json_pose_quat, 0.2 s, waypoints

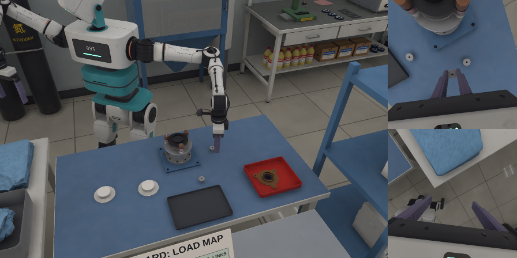R 395 -321 226, 0 0 -100, 0 -100 0, 128. L 223 666 66, 0 0 -100, -95 -31 0, 26. Base. Camera 1271 948 1068, -72 -27 -63, -35 94 0
{"right": {"position": [0.395, -0.321, 0.226], "rotation": [0.000, -1.000, 0.000, 0.000], "gripper": 0.128}, "left": {"position": [0.223, 0.666, 0.066], "rotation": [0.002, -0.811, 0.586, 0.000], "gripper": 0.026}, "base": [0.000, 0.000, 0.000]}

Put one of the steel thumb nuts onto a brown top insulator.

{"left": {"position": [0.230, 0.640, 0.157], "rotation": [0.002, -0.836, 0.549, 0.001], "gripper": 0.000}, "base": [0.000, 0.000, 0.001]}
